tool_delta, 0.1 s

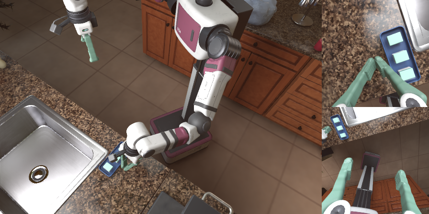R -231 521 592, 0 100 0, -44 0 90, 100. L -105 858 279, -27 94 -23, -76 -6 64, 0. Camera 903, 4 83 55, 100 -4 0

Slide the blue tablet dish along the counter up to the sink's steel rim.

R500501500 L504497455500500500540
